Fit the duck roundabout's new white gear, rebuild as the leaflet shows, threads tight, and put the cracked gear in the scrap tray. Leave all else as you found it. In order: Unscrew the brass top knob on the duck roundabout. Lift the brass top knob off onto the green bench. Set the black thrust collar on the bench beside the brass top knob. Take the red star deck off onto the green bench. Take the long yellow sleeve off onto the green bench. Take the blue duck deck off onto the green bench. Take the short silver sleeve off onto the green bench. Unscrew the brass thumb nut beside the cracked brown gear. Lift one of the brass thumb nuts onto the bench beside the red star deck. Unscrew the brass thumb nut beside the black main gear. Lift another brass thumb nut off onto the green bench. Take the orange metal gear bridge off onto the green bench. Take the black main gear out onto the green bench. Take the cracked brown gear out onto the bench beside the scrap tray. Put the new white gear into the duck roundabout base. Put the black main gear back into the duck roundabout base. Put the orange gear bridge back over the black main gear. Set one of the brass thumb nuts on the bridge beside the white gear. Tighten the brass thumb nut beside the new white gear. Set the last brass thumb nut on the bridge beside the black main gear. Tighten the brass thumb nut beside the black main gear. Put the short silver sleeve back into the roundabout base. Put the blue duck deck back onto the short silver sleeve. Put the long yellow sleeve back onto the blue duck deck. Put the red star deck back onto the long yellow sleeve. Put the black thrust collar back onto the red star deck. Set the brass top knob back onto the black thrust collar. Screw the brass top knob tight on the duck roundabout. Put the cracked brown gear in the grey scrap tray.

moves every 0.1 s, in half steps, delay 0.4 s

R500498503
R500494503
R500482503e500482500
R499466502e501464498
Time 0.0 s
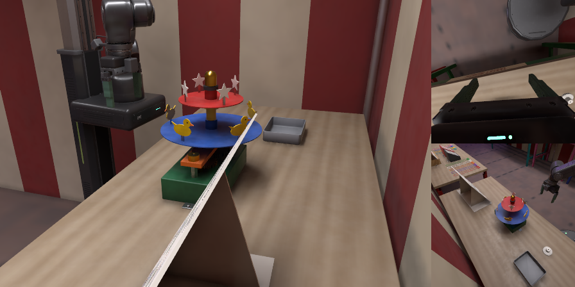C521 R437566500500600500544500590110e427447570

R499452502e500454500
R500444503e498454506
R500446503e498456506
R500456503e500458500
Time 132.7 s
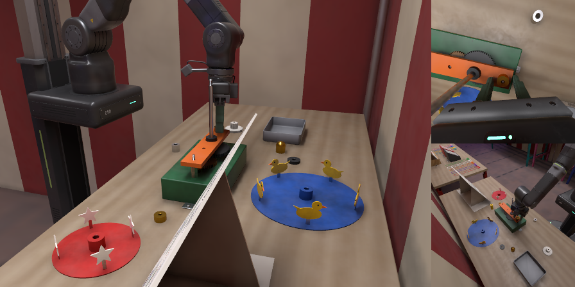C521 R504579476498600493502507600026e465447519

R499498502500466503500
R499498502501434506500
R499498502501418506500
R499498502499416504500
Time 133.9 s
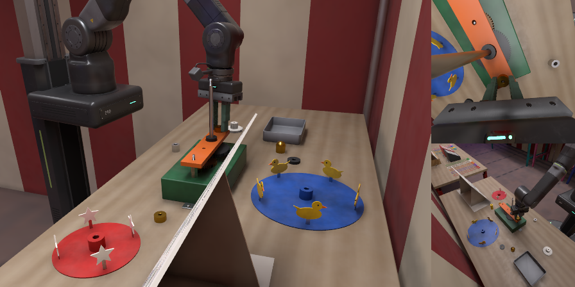C521 R504579476498600493421503561024e465447519

R499498502500500500514
hold
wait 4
R498498499500508500500
R498498499500546497500
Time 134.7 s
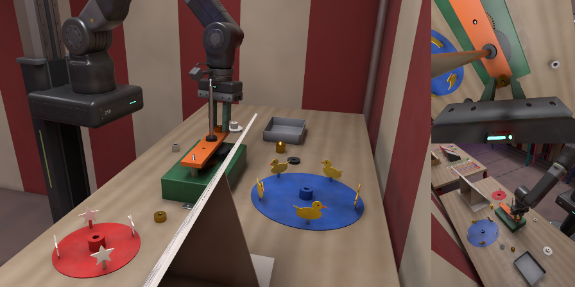C521 R504579476498600493421503561038e465447519

R497500500498588493500
R499500502496610492500
R499498502498614493500
R499498502499614492500
R499498502499614492500
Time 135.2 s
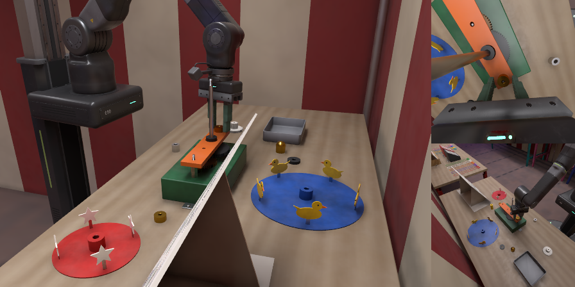C521 R504579475498600493437504577038e465447519

R499498502498612493500
R499498502498612493500
R499500502496614492500
R497500500497614490500
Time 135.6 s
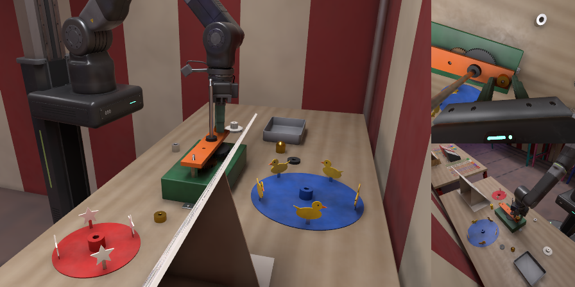C521 R504579476498600493515507599038e465447519

R497498500499614492500
R498498499499614492500
R500498500498612493500
R499498502498612493500
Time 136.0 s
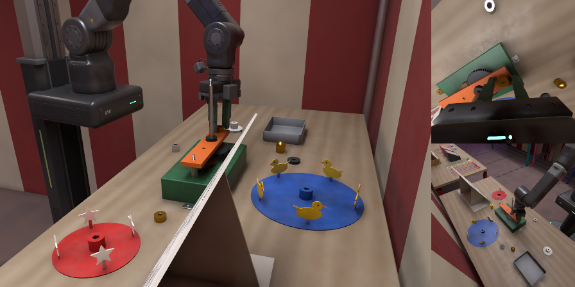C521 R504579476498600493583506555038e465447519

R499498502496614492500
R499500502496614492500
R499500502497612490500
R499498502499612492500
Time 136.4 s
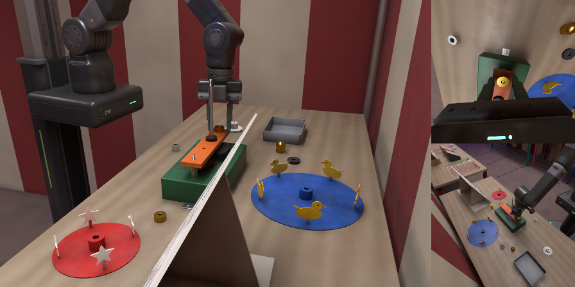C521 R504579475498600494597501476038e465447519

R497498500499614492500
R499498502498606493500
R499498502498568496500
hold
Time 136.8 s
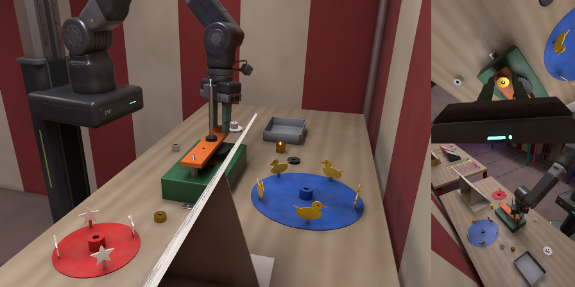C521 R504579476498600493547495412038e465447519

hold
R497500500500500500462
hold
hold
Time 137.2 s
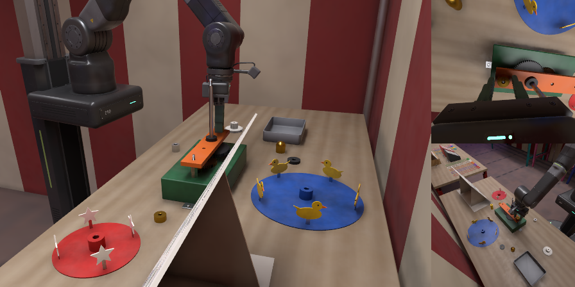C521 R504579476498600494488493401038e465447519

R499498502
hold
hold
R499498502500492500500
R499498502500454503500
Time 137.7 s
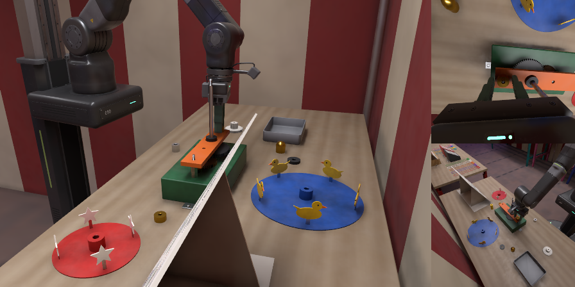C521 R504579476498600494487493401026e465447519

R499498502501412506500
R499498502501390506500
R499498502502386507500
R499498502501386508500
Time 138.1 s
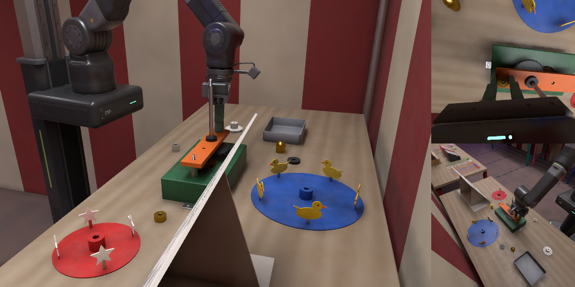C521 R504579476498600494501494400025e465447519

R499498502501388508500
R499498502502388507500
R499498502504386508500
R499498502503386510500
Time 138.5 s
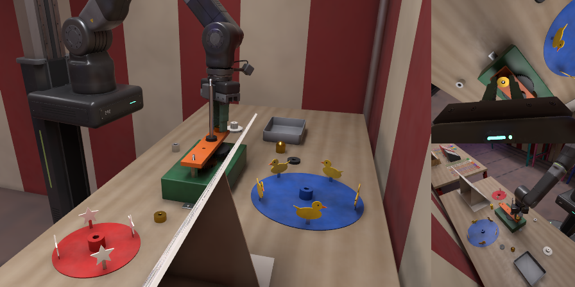C521 R504579476498600493574497433025e465447519

R499498502500386510500
R499498502500386510500
R499498502502386511500
R499498502502386511500
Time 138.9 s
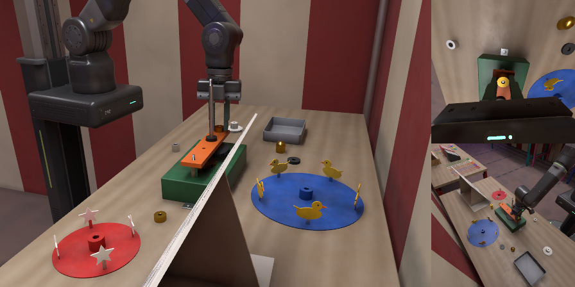C521 R504579476499600494600502509025e465447519

R500498500500386510500
R500498500500386507500
R500498500500386507500
R499498502500386507500
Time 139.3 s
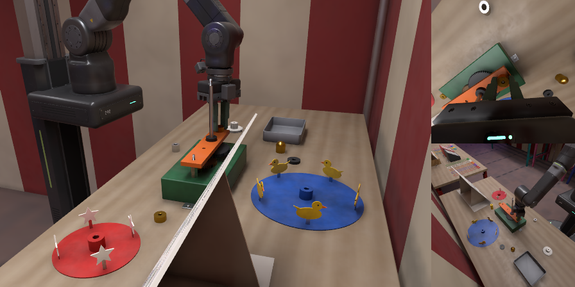C521 R504579476498600495560505580025e465447519

R499498502500388507500
R499498502500388507500
R499498502501394506500
R499498502502432504500
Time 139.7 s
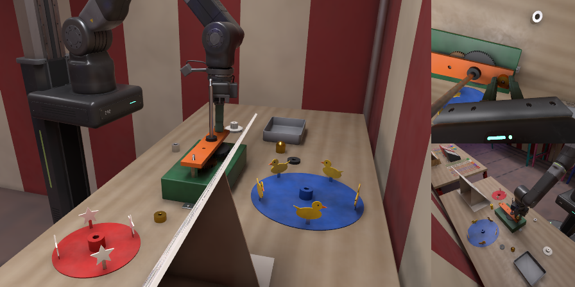C521 R504579476498600494480505598024e465447519

R499500502500474503500
hold
hold
R499500502500500500514
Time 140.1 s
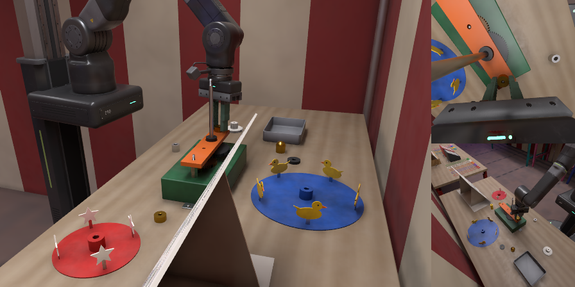C521 R504579476498600493422503563024e465447519

hold
hold
hold
R499498502500508497500
R499498502498548496500
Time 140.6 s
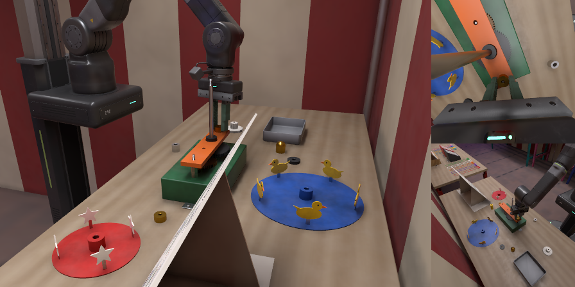C521 R504579476498600493421502561032e465447519

R498498499498588493500
R500498500498608493500
R499498502499614492500
R499498502499614492500
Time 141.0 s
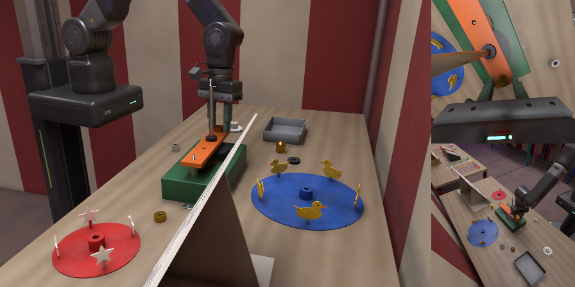C521 R504579476498600493430504571038e465447519

R497498500499614492500
R497498500498614493500
R499500502498612493500
R499500502496612492500
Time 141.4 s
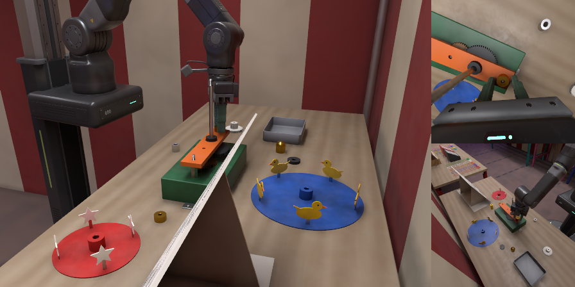C521 R504579476498600493504507600038e465447519

R499498502497614490500
R499498502499614492500
R498498499499614492500
R500500500498614493500
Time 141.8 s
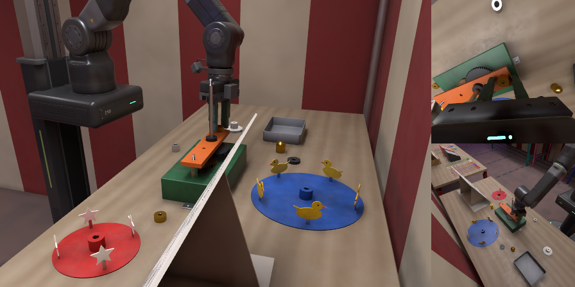C521 R504579476498600493577506564038e465447519

R499498502498612493500
R499498502496612492500
R497498500497614490500
R499500502497614490500
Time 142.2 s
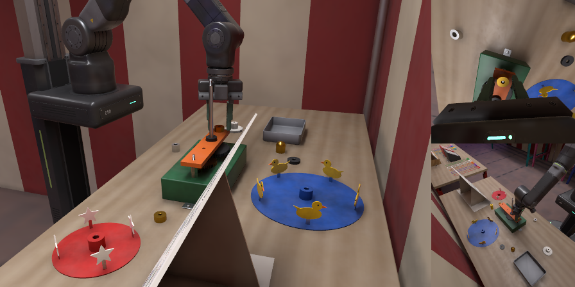C521 R504579475498600493599501485038e465447519

R499498502499614492500
R499498502498612493500
R497498500498606493500
R499500502498568496500
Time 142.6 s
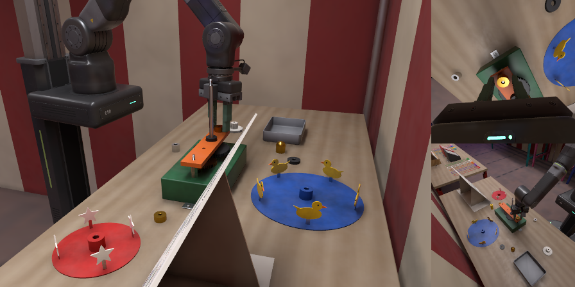C521 R504579476498600493556495417038e465447519

hold
hold
R497498500500500500462
hold
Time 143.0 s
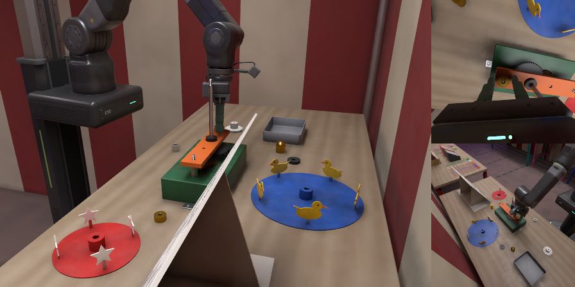C521 R504579476498600493489493401038e465447519

hold
hold
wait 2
R499498502500492500500
R499498502500452503500
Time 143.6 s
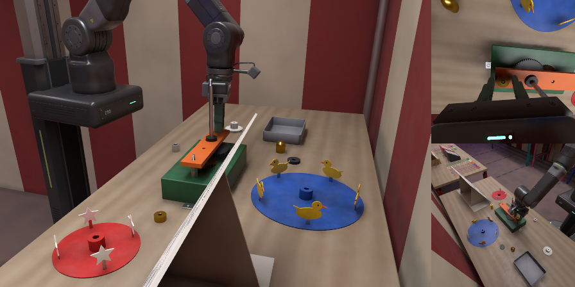C521 R504579476497600493487493401026e465447519

R499498502501412506500
R499498502502392507500
R499498502502388507500
R499498502502386507500
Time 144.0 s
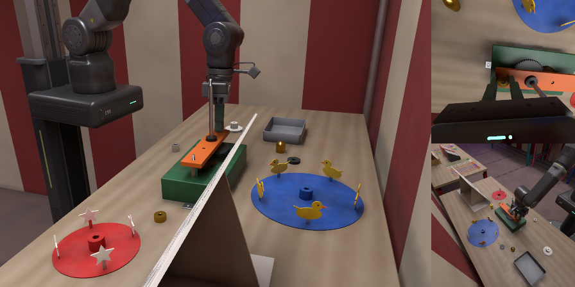C521 R504579476498600493501493400025e465447519

R499498502501386508500
R499498502501386508500
R499498502503386510500
R499500502503386510500
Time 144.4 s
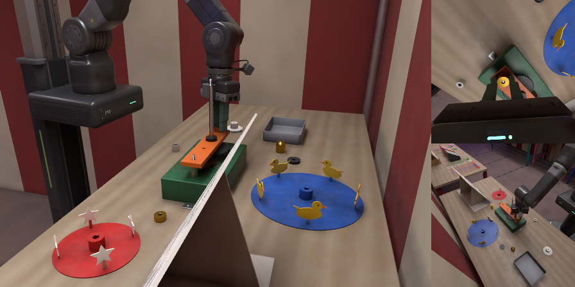C521 R504579476498600493573497432025e465447519

R499500502503386510500
R499500502503388510500
R499498502502388511500
R499498502500386510500
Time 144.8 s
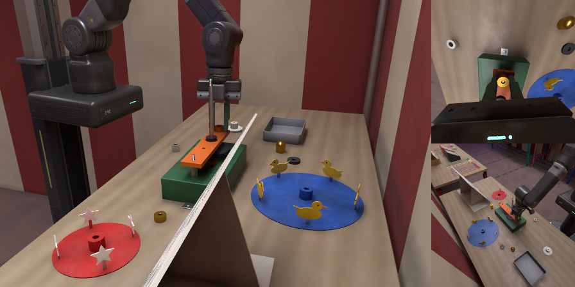C521 R504579476499600493600502509025e465447519

R499498502498386509500
R499498502498386509500
R499498502498386509500
R499498502498386509500
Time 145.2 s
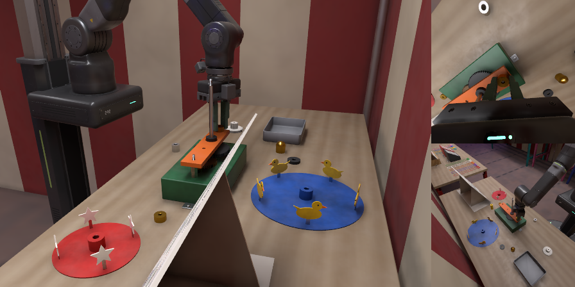C521 R504579476499600495560505580025e464447519

R499498502500386507500
R499498502501386508500
R499500502502394507500
R499500502502432504500
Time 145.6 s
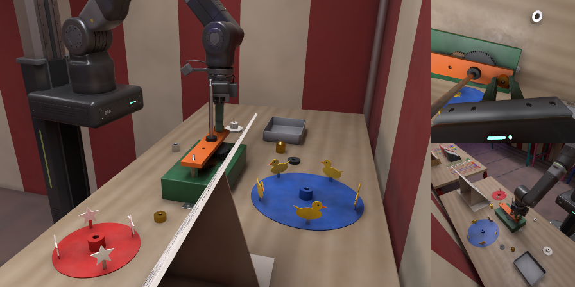C521 R504579476498600494481506598025e465447519

hold
hold
hold
R499500502500500500514
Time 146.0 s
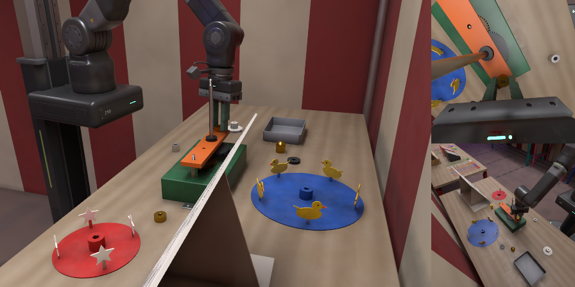C521 R504579476498600494422502562024e465447519

hold
hold
hold
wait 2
R500498500500524497500
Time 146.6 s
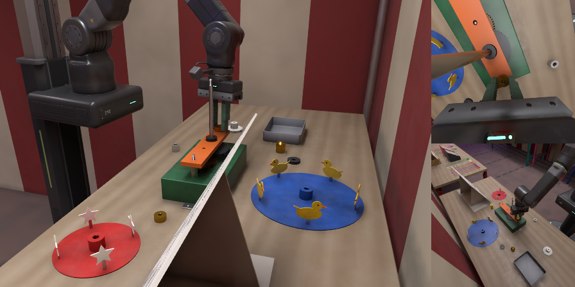C521 R504579476498600494421502561028e465447519

R500498500496568495500
R497498500498602493500
R497498500499612492500
R498498499499614492500
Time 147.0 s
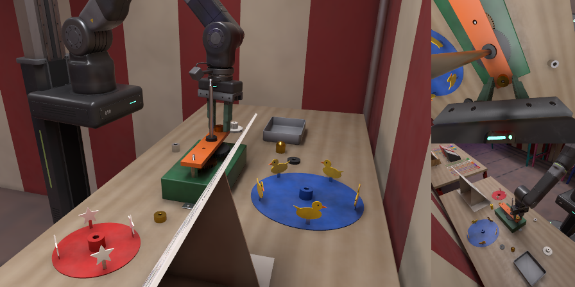C521 R504579476498600494425503566038e465447519

R499498502498614493500
R499498502498614493500
R499500502496612492500
R499500502496612492500
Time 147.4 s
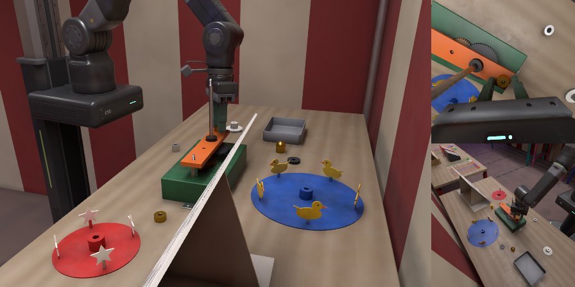C521 R504579475498600494494506600038e465447519

R499498502499614492500
R499498502499614492500
R497498500499614492500
R499498502498614493500
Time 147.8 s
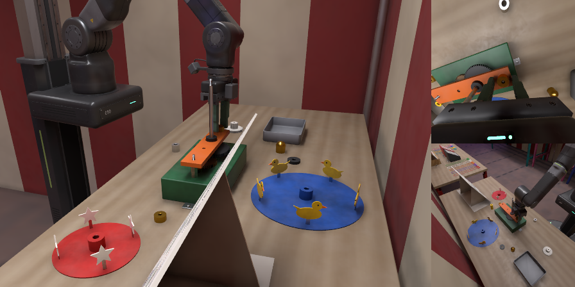C521 R504579476498600493570507572038e465447519

R499498502498614493500
R499500502496612492500
R497500500496612492500
R499498502497614490500
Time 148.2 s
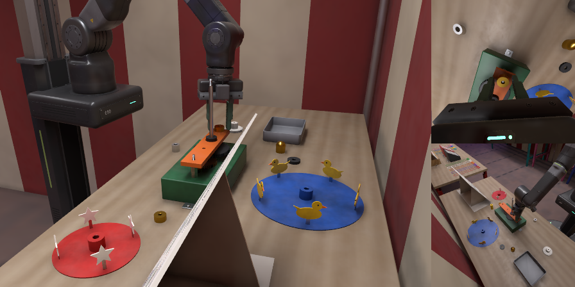C521 R504579476498600494600502496038e465447519

R500498500497614490500
R498498499499612492500
R497498500498612493500
R499498502498588493500
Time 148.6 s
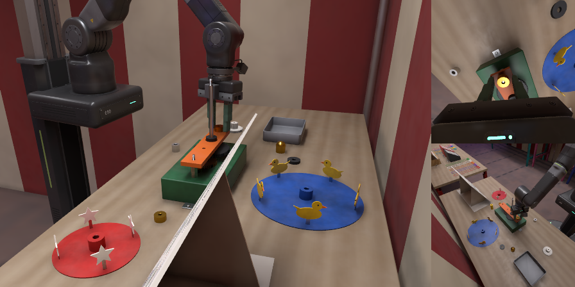C521 R504579476498600493564496423038e465447519

R500500503498544496500
hold
R499498502500502500500
R497498500500500500462
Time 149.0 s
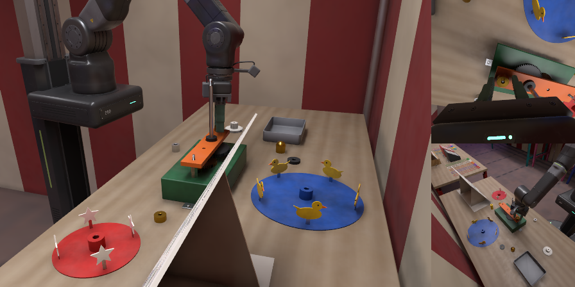C521 R504579476498600493493493400038e465447519

hold
hold
hold
hold
hold
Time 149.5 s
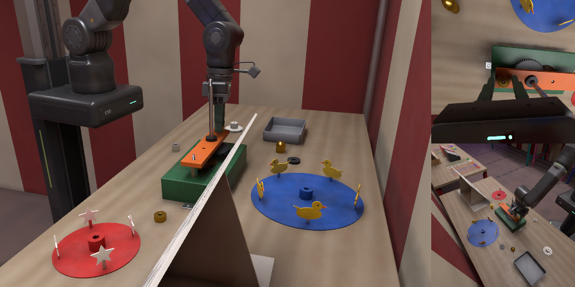C521 R504579476498600493487493401038e465447519

R499498502500476503500
R499498502501430506500
R499498502502398507500
R499498502502388507500
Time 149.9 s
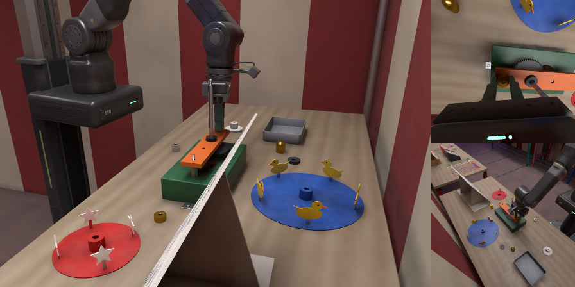C521 R504579476498600493487493401025e465447519

R499498502502388507500
R499498502502386507500
R499498502501386508500
R499498502501386508500
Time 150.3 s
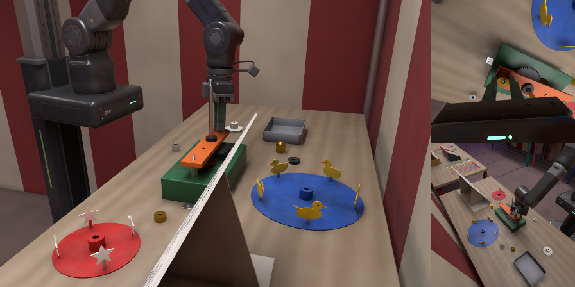C521 R504579476498600493540495408025e465447519

R499498502503386510500
R499498502503388510500
R499498502503388510500
R499498502502386511500
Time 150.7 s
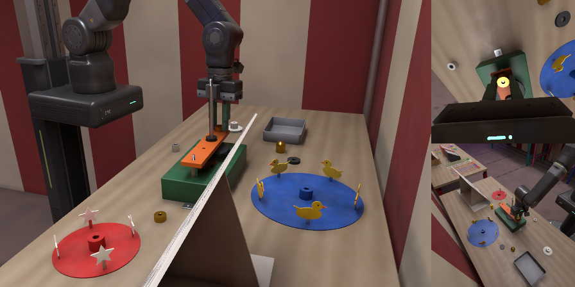C521 R504579476499600493595499468025e465447519

R499498502500386510500
R499498502500386510500
R499498502500386510500
R500498500498386509500
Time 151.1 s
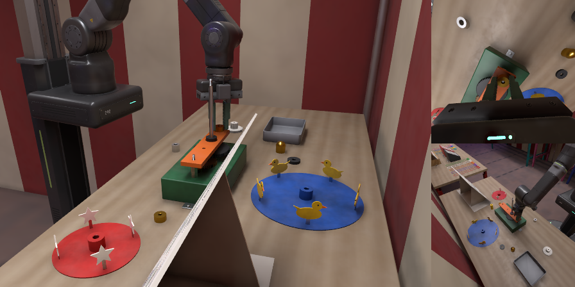C521 R504579476499600494588503548025e464447519

R500498500498386509500
R499498502498386509500
R499498502500386507500
R499498502502386507500
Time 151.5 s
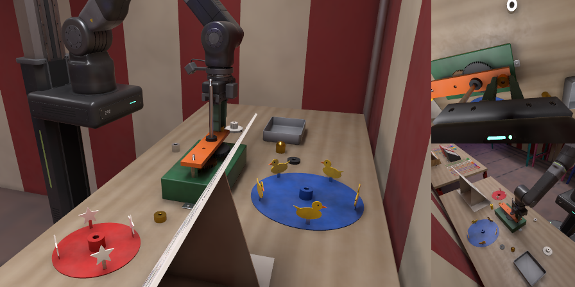C521 R504579476499600495523505597025e464447519

R499498502501412506500
R499498502500456503500
hold
hold
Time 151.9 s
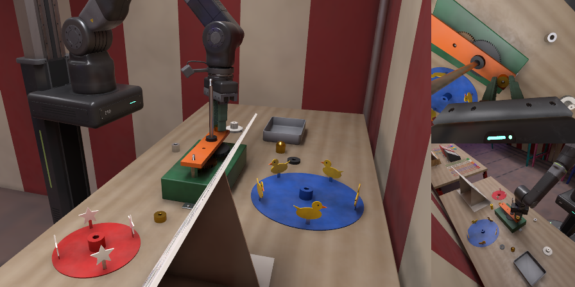C521 R504579476498600493443504582025e465447519

hold
R499500502500500500514
hold
hold
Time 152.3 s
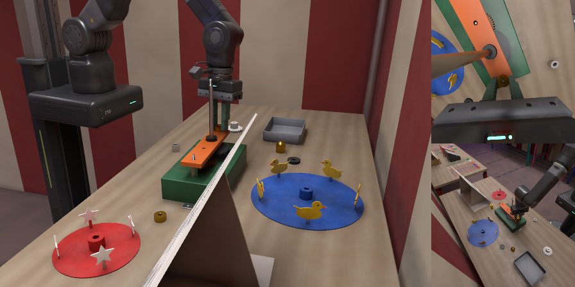C521 R504579476498600493421503561025e465447519

hold
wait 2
R499498502500526497500
R499498502499570494500
R499498502498600493500
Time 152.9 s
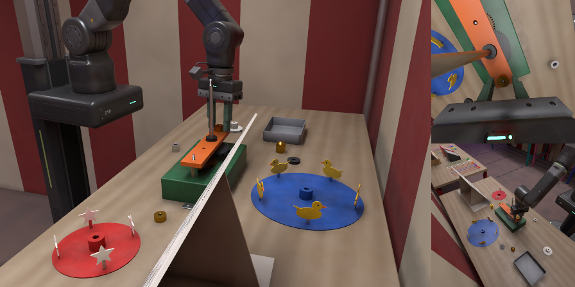C521 R504579476498600493421502561039e465447519

R498498499498612493500
R499498502498614493500
R499498502499614492500
R499498502497612490500
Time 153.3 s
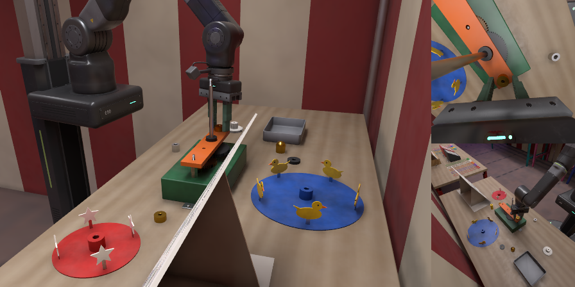C521 R504579476498600493445504583039e465447519

R498498499496612492500
R499500502498614493500
R499500502499614492500
R497498500499614492500
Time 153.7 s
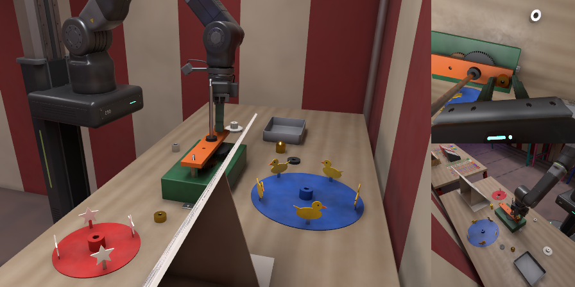C521 R504579476498600493525507597039e465447519

R497498500499614492500
R499498502498614493500
R499498502498612493500
R499498502496612492500
